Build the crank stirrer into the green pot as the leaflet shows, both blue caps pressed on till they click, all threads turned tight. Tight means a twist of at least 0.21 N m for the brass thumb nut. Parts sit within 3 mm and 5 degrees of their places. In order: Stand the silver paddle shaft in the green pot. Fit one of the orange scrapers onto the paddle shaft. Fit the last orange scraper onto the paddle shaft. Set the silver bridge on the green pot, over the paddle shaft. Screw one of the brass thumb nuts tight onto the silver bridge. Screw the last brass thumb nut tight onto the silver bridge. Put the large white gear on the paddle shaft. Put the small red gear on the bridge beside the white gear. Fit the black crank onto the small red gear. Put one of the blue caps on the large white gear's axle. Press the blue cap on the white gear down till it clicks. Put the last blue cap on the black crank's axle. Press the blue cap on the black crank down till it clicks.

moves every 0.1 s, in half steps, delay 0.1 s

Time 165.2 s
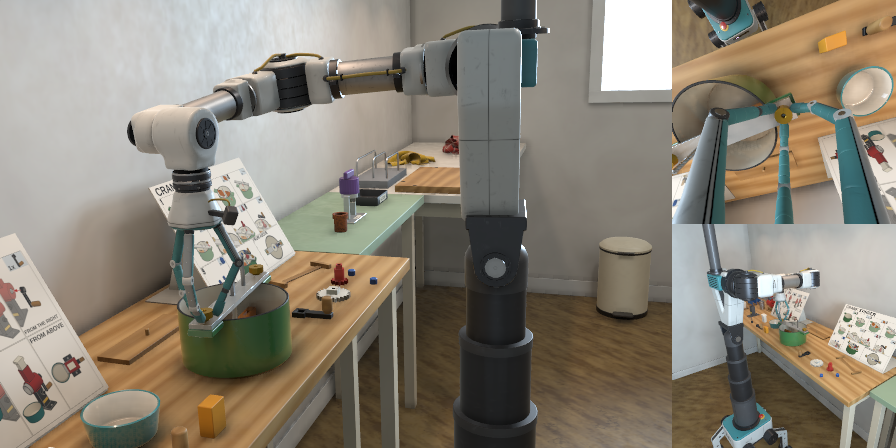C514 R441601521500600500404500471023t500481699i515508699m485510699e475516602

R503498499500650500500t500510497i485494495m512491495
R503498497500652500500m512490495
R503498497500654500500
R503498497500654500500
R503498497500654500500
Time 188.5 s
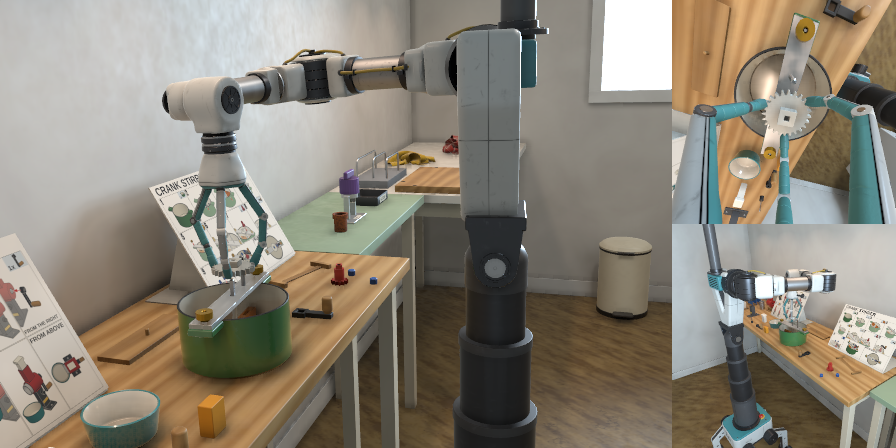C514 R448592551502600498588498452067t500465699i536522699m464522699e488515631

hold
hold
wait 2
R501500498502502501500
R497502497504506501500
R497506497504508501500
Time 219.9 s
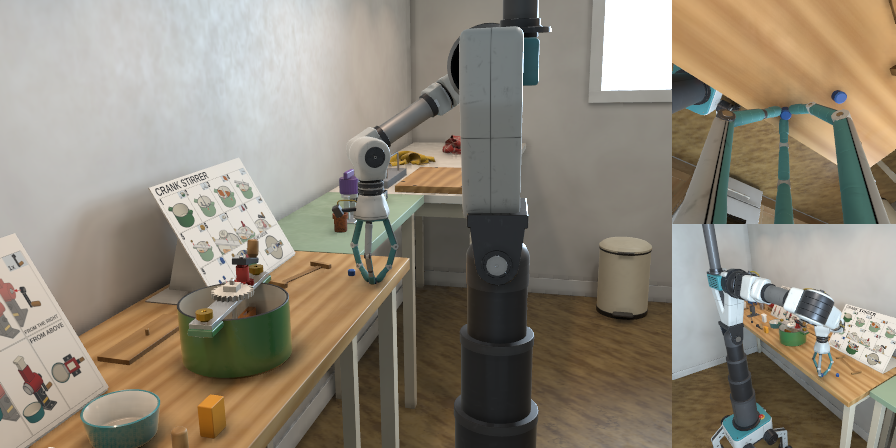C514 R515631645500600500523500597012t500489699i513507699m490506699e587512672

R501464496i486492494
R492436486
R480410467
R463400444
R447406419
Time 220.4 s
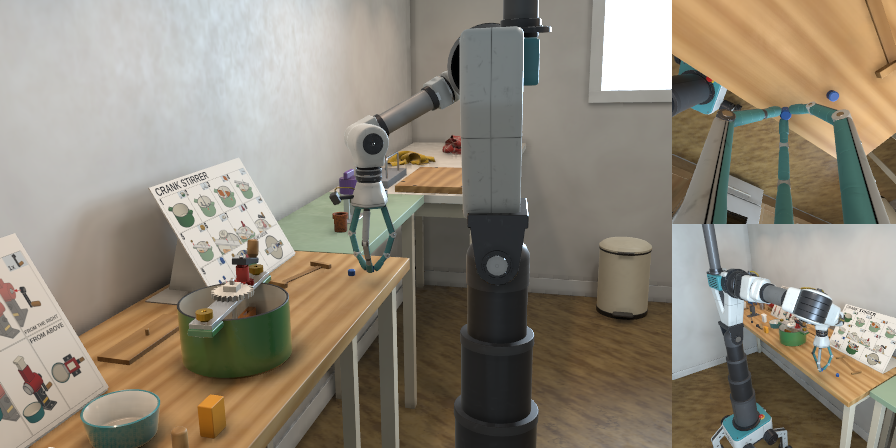C514 R514622643499600500523500597012t500489699i513507699m490506699e589511672

R434418401m515494495
R427426390499500497500
R425430385e374504507
R425432385e364496499
R425432385t500509497i484493495m514493494
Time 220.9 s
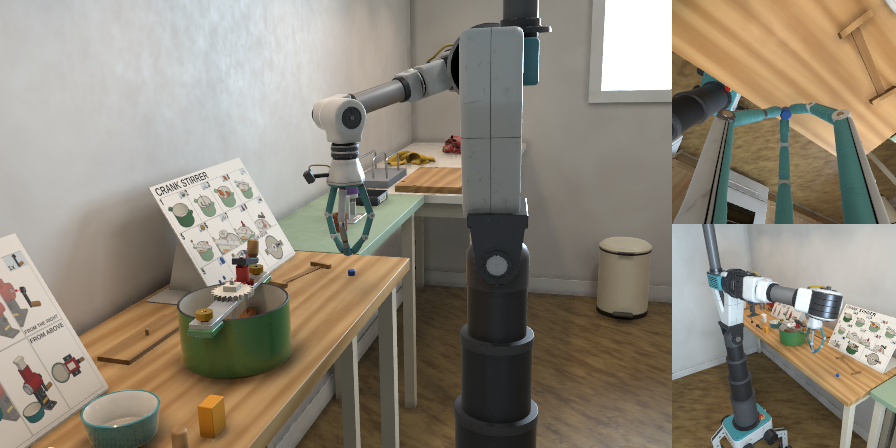C514 R500606624500600500524500597012t500489699i514507699m490506700e573513674

R425432385
R425432385
R426434383
R426434383e361478456
R424434383
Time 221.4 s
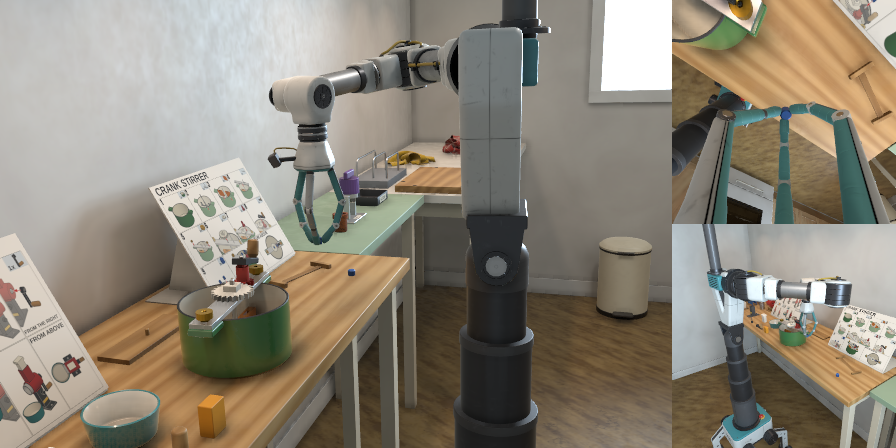C514 R486595604501600500524500597012t500489699i514508700m490506699e543511670

R424432383
R423434385
R425434385
R426434383
R424438383i484493494m514494494
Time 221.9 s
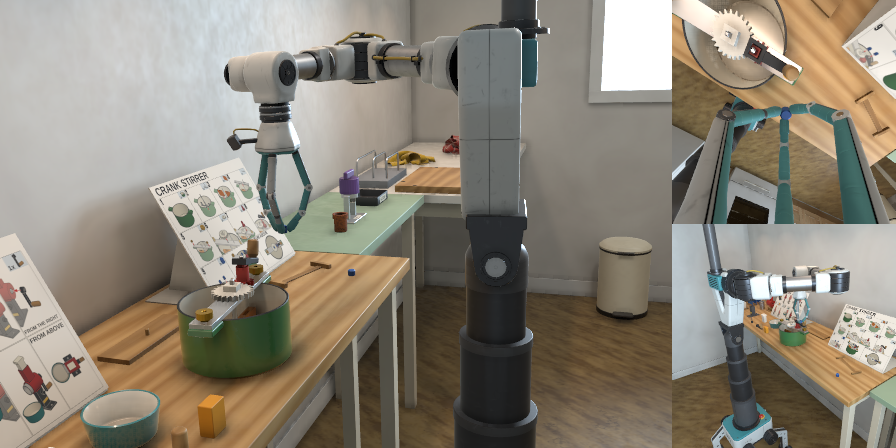C514 R468581580501600500524500597012t500489699i514508700m490506699e515506658

R422446380e402470407
R424472383
R427508386
R439550403
R455582430
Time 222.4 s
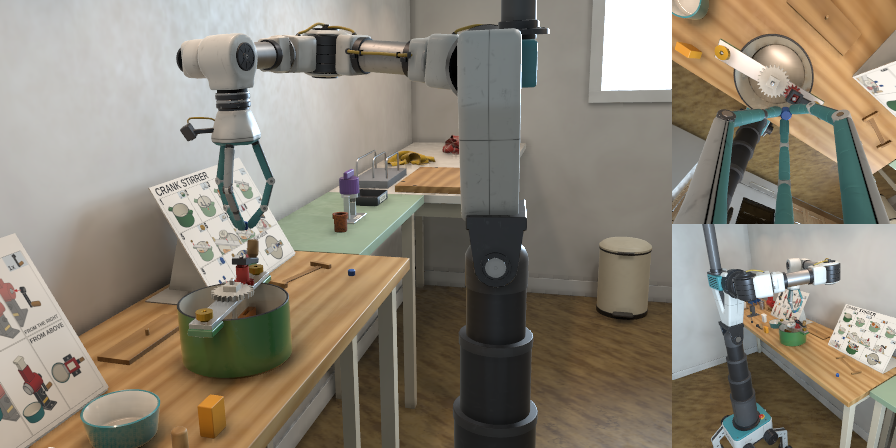C514 R453575557501600500524500597012t500490699i513508700m490506699e494502638

R473592458
R489582479t501508498i483493494
R497558490
hold
R501512496
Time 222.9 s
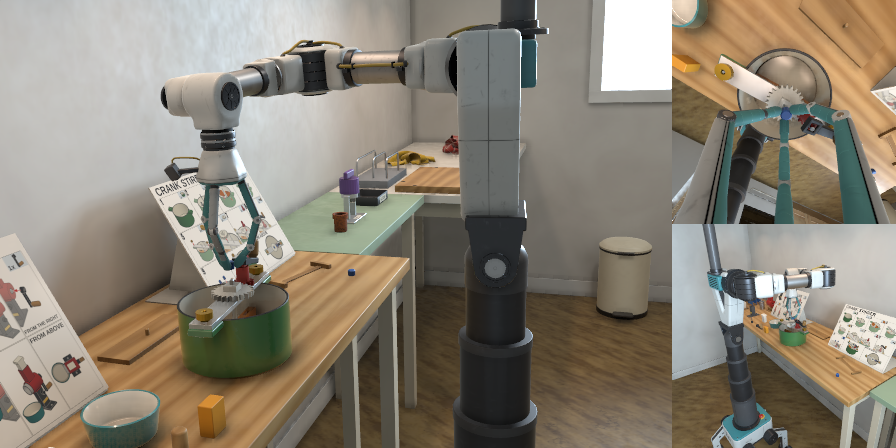C514 R448591551501600500524500597012t500490699i513508700m490506699e487510630

hold
hold
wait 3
R503500497
R504504495
R506510496502502501500t501507497i483492493m515495494
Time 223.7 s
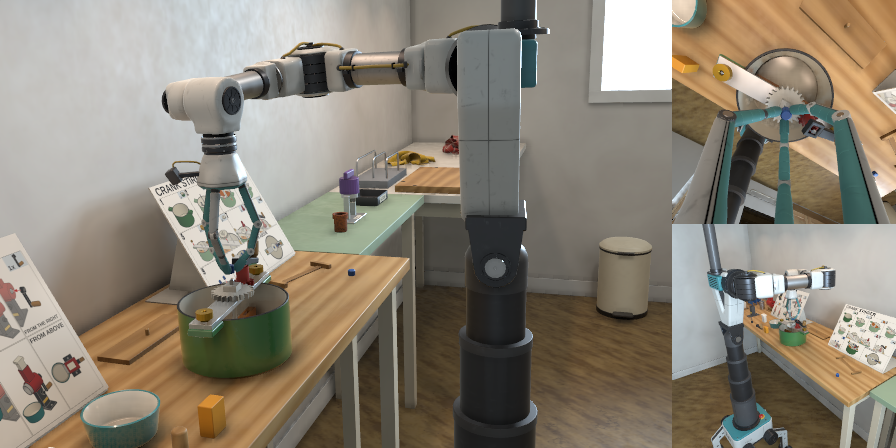C514 R448592551500600500524500597012t500490699i513508700m490507699e487511630

R506512496
R505514498
R503514497
R503514497
R501514496
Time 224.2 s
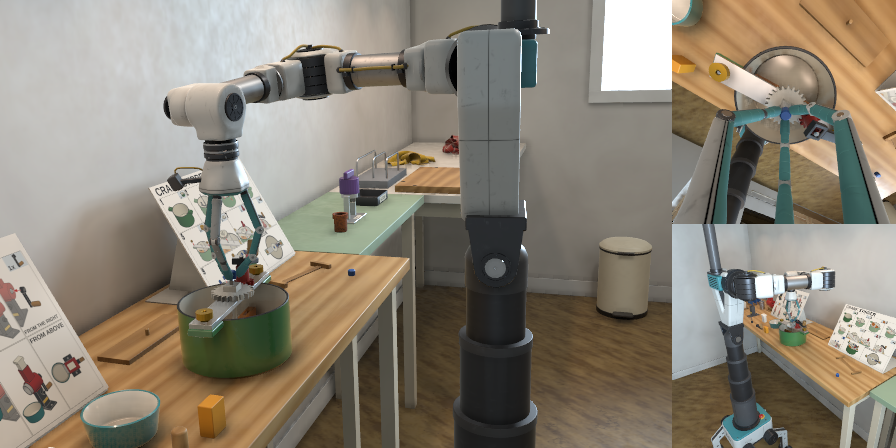C514 R449594550500600500524500597013t500489699i512508699m490507699e487512629

R501514496
R501512498t501504499i489495496m510496497
Rt501506498i487494495m512495496
Rt501505499i488495496m510496497
Ri486493495m511495496
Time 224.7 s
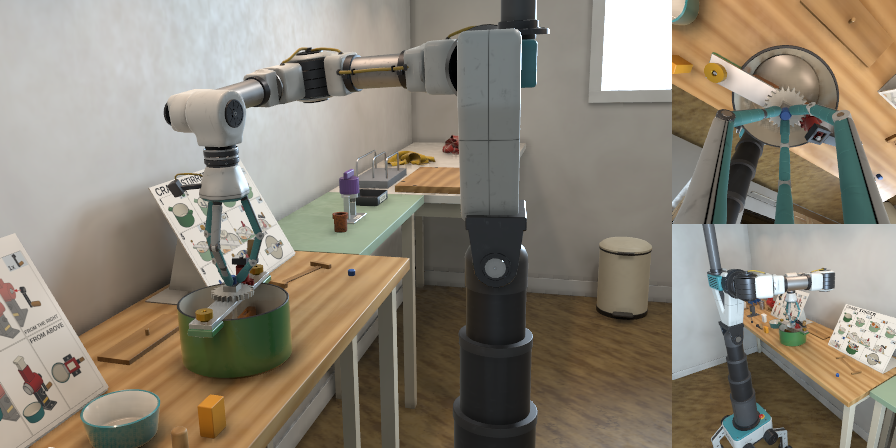C514 R448597550500600500524500597013t500489699i512508699m490508699e487513629

Rt501507498i485492494m513494495
Rt501508497i484492494m514494495
Rt501509497m515493495
Rt500504499i492496498m508497498
R503498497t500499500i500499500m500499500
R501496496i501500500m499500500
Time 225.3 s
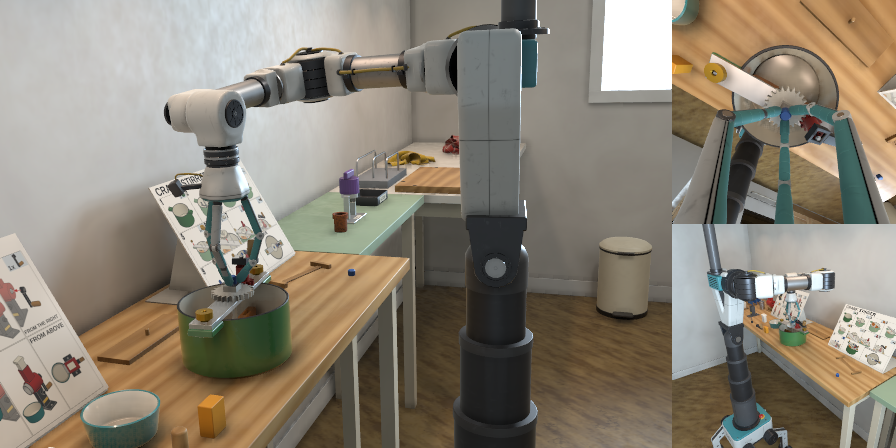C514 R449597550500600500524500597013t500489699i512508699m489508699e487513629

R501494496t500498500i501501500m499501500
R501486498t500498500i501501500m499502500
R500476500t500497500i502501499m498502499
R502472501t500497500
R502478501t500497500i502501500m498501500
Rt500497500i500500501m498500501
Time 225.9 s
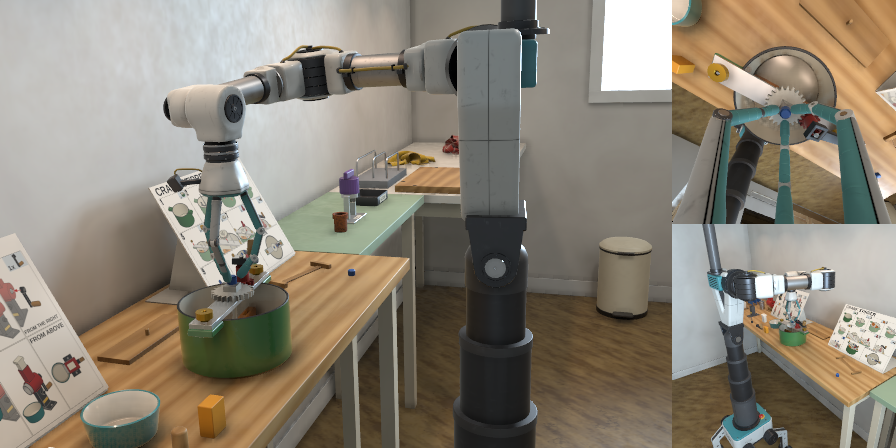C514 R448594551500600500524500597021t500484699i515510698m486509699e487512629

Ri500499501
hold
hold
Rt500504500i496498500m505497500
hold
Rt500504500i496498500m505497499
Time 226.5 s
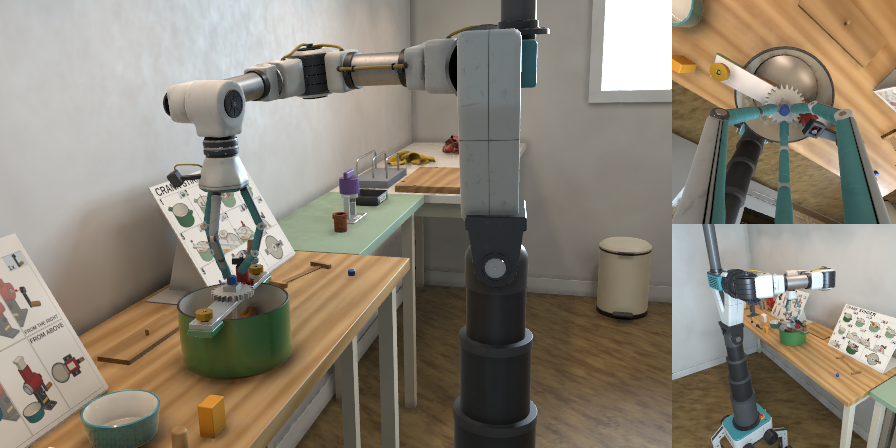C514 R448593551500600500524500597022t500482699i515509699m485509700e487511630

Rt500504500i496497500m505497499
Rt500504500i496497500m504497500
Rt500504500i496497500
Rt500504500i496498500m503498500
Rt500504500i496498500m504497500
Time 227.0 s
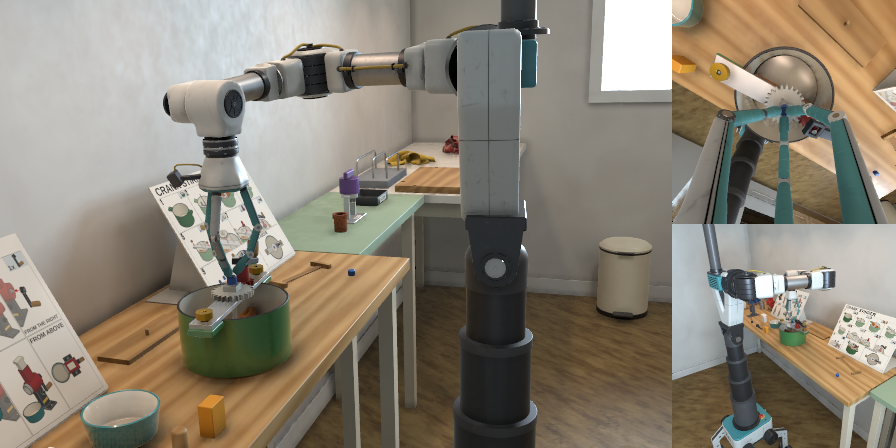C514 R448593551500600500524500597006t500490699i508505699m493504699e487511630

Rt500504500i496498500m504498500
Rt500504500i496498500m503498500
Rt500502500i499499499m502499499
Rt500505498i493496497m508496497
R501500498
R501504498
R501508498
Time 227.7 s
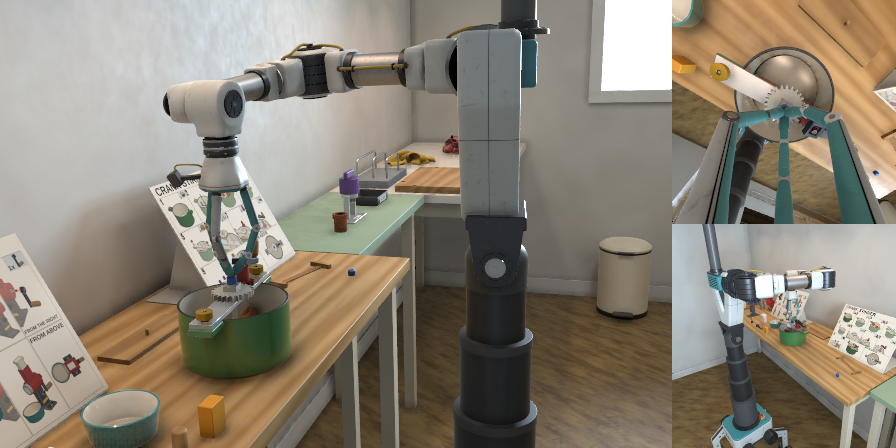C514 R448593551500600500524500597000t500494699i505503700m496503700e487511630

R501510496m507496497
R503512497
R501516496
R503520499m507496498
R501522498
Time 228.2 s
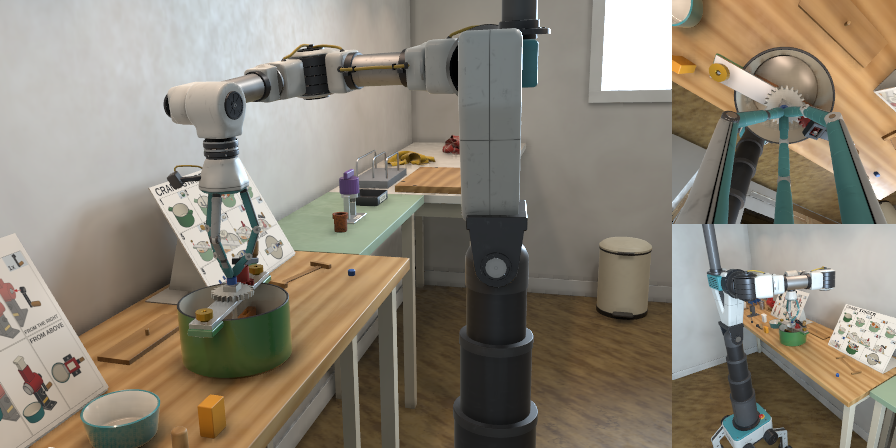C514 R448594551500600500524500597000t500494699i505502699m496502699e487512630

R503524499t500507498i490495497m511494497
hold
hold
R503526499
R501526498
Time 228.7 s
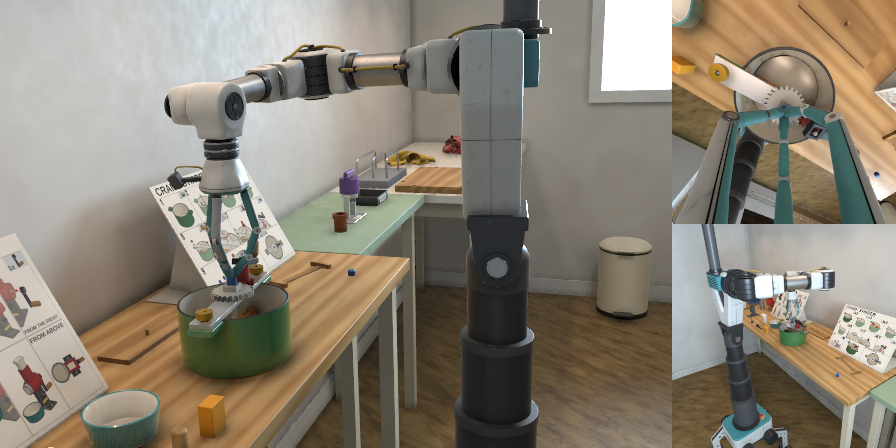C514 R448594551500600500524500597000t500494699i505502699m496502699e487512630

R503528499
R503530499
Rm510494497
R503530499
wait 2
R503516499t500505498i492496498m508495498
R503504499t500497499i501501499m499501499
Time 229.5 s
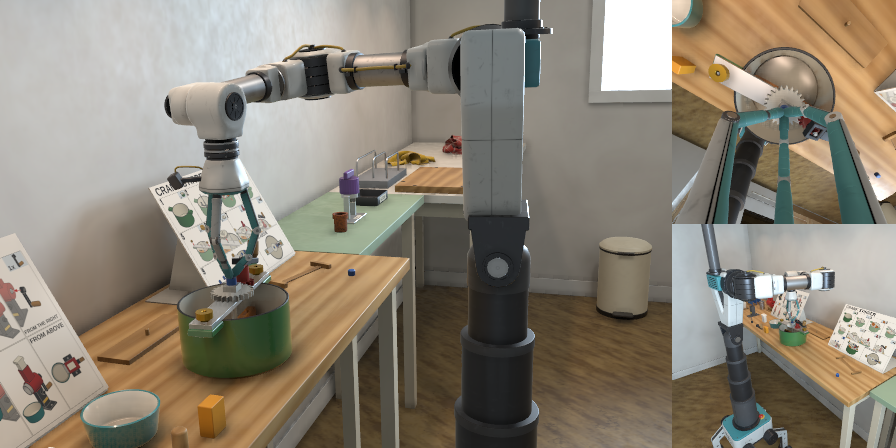C514 R448594551499600500524500597000t500494699i505502699m496502699e487512629

R503498499t500487500i511507501m488507501
R503488497t500485500i514509501m485509501
R503466497i515509502m483509502
R505440498i507504501m492505501
R506408502i502501500m498501500
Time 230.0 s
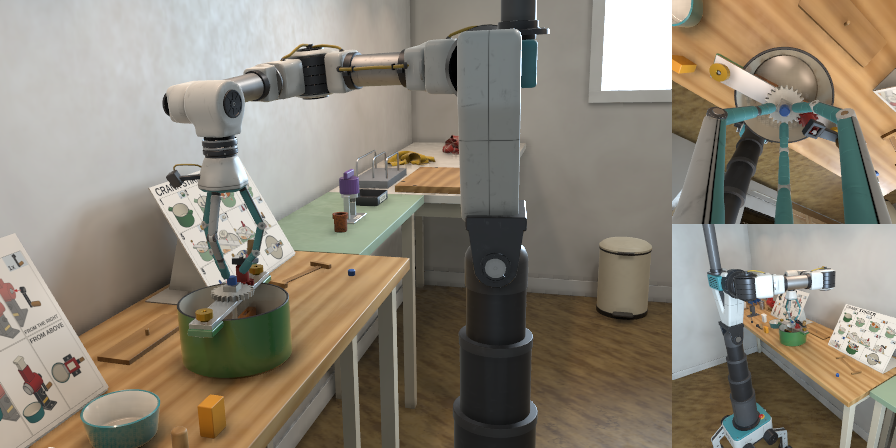C514 R448593551500600500524500597029t500479699i518510699m482511699e487511629

R510386514m501499500e516436521
R522382540499502502500i499500500
R537398569
R551444600
R559488617
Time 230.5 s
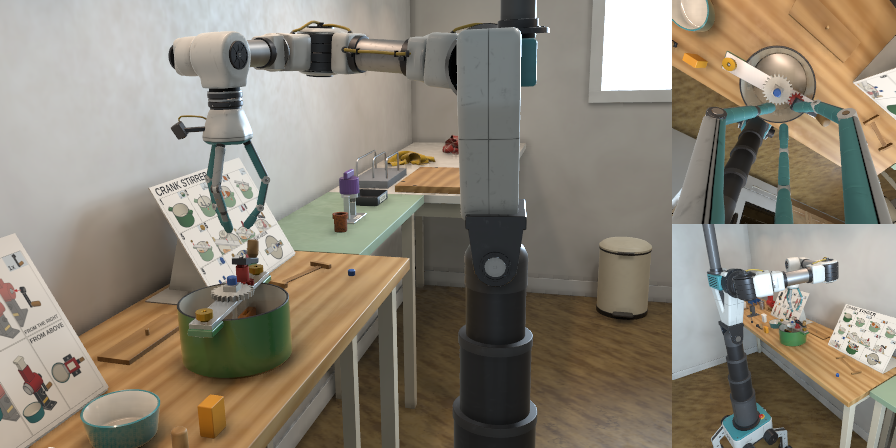C514 R451572558499600500525501597032t500478699i519512700m480511699e491501635

R563526625
R563548625
R563560625
R564564623503498499500
R564564623e626528580
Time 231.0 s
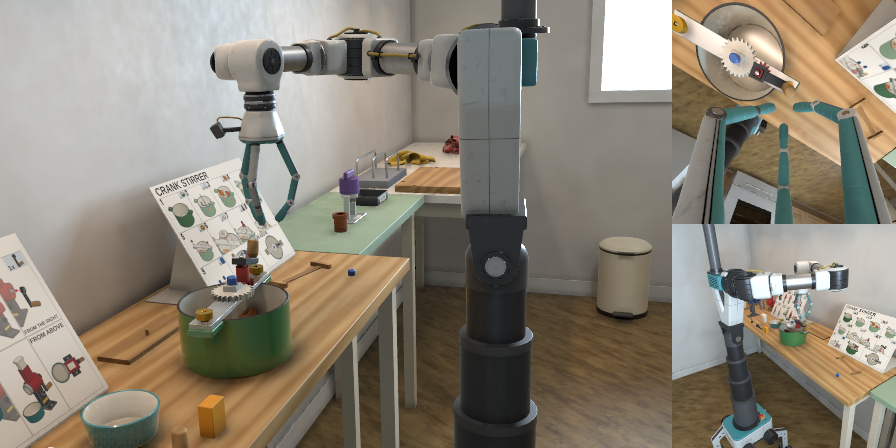C514 R464578583499600499525501597032t500478699i519512700m480511699e511504655

R564566623e633524572
R562564623
R564564623501500498500
R564564623
R563564625
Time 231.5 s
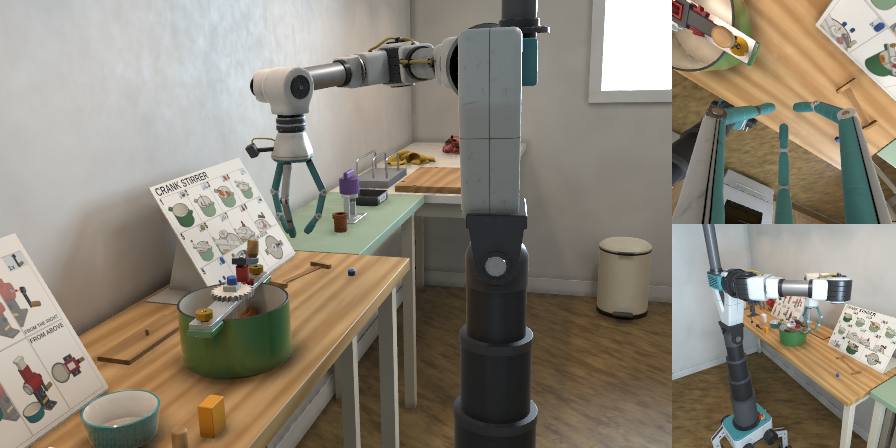C514 R475590605499600500524500597032t500478699i519512700m480511699e536509668

R564564623
R561564624
R561564624
R563564625
R563564625
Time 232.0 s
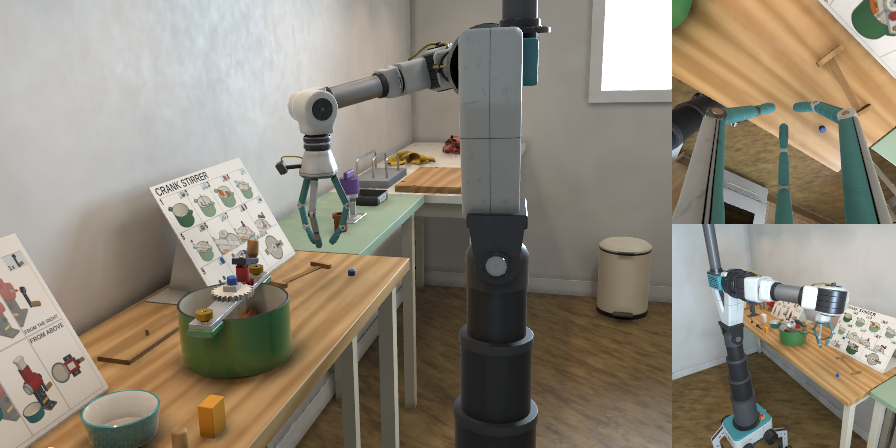C514 R488604632500600500524500597032t500478699i519512700m480511699e562513674

R564564623
R559560617
R556556610
R544544589
R534532565
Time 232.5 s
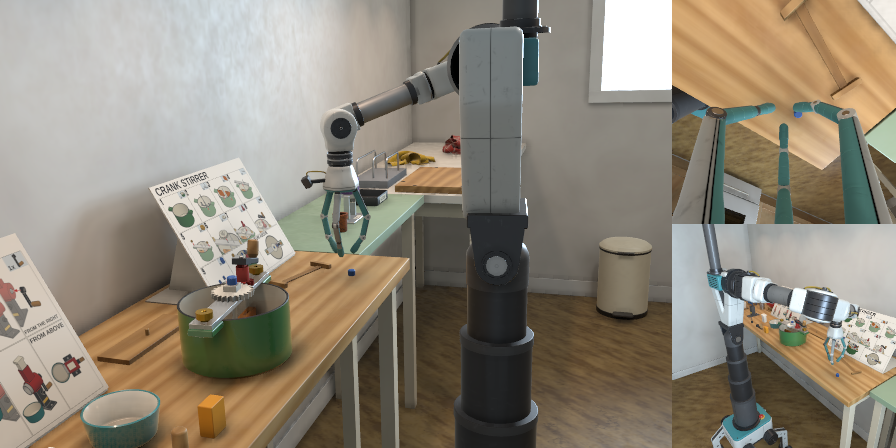C514 R500617656500600500525500597032t500478699i519512700m480511699e580512673

R522518538
hold
hold
hold
R501498498
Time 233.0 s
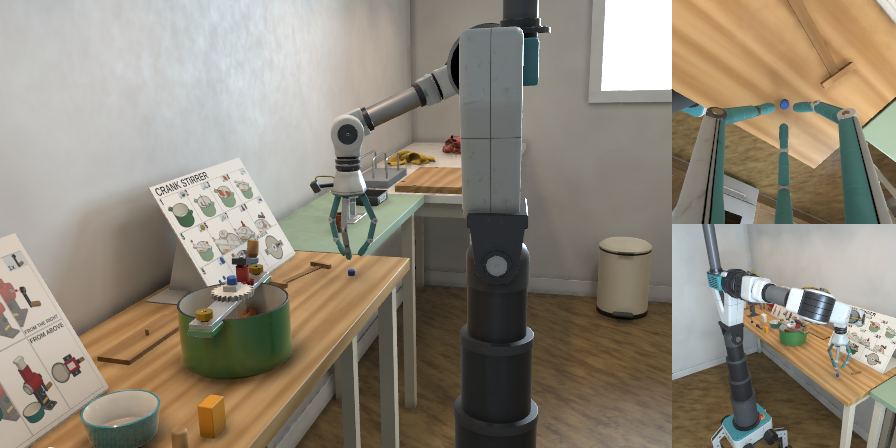C514 R503620663500600500525500597032t500478699i519512700m480511699e584512672

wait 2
R501512496500498500500
R501528496
R501544498
R501552498500498500500
R499546497
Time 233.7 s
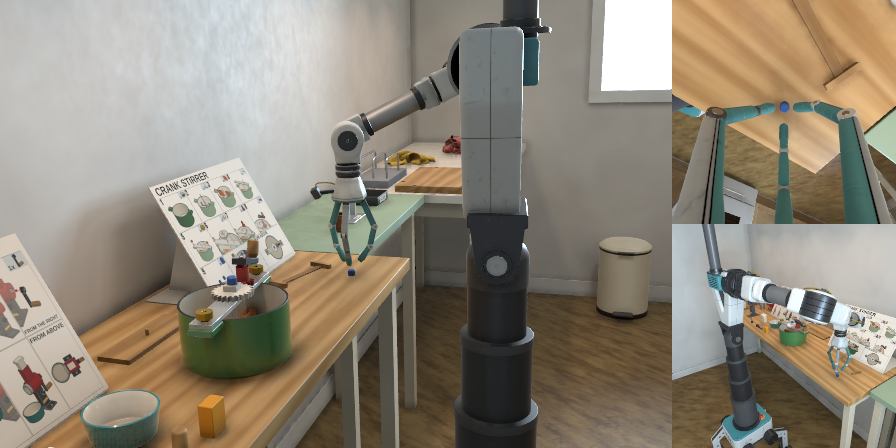C514 R503625663500600500524500597032t500478699i519512700m480511699e583513673

R501538496
R501522496
hold
hold
hold
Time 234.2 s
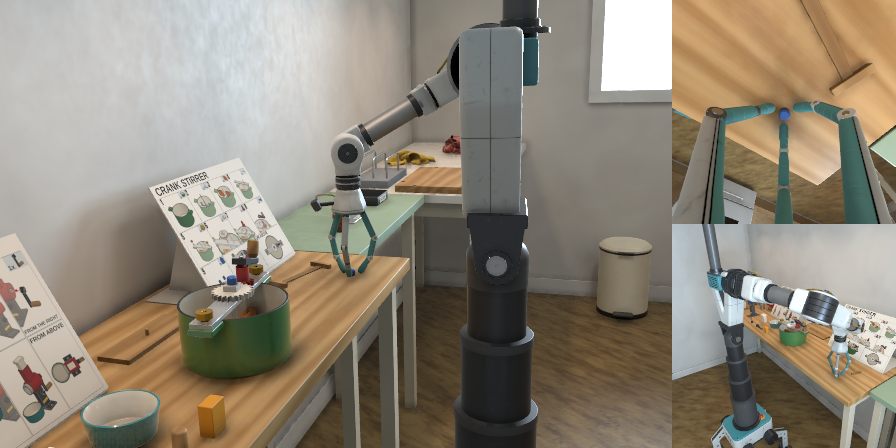C514 R503631663500600500523500597032t500478699i519512700m480511699e580514673

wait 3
Rt500504501i496497500m504498500
hold
Rt500504500i495497500m504498500
Rt500506500i495497500m504498500
Rt500506500i495497500m504498500
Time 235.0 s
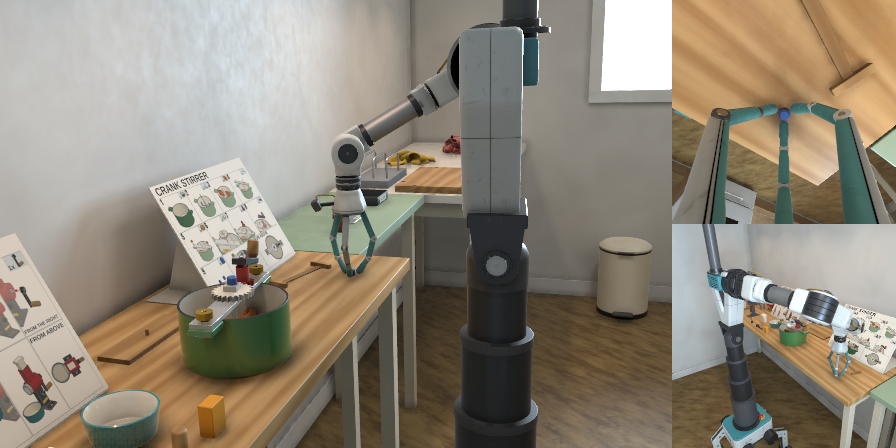C514 R503631663500600500523500597022t500483700i514508700m484509699e580514673

Rt500505500i495497500m504498500
Rt500501500i499500500m501500500
Rt500505498i494497498m505497498
Rt500509496i489494495m511494495
Rt500512496i485491494m515491494
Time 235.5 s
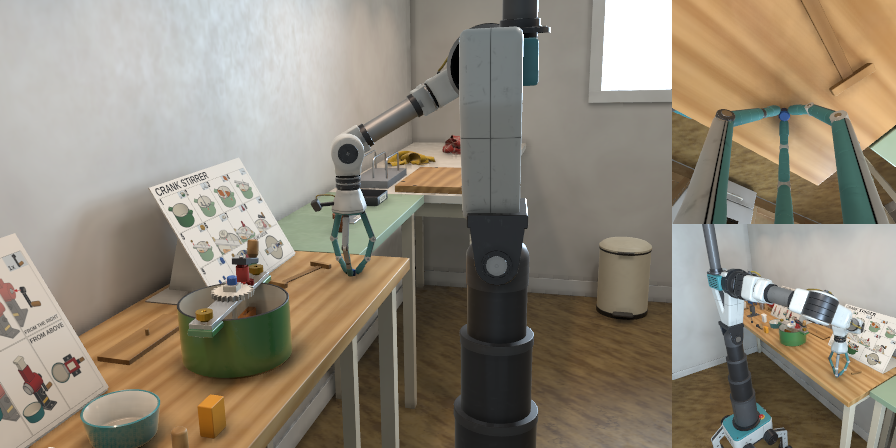C514 R503631663500600500523500597014t500488699i511507700m487508700e580514673

Ri486491494
Rt500510497
R501486496m514492495
R499462496
R494434483
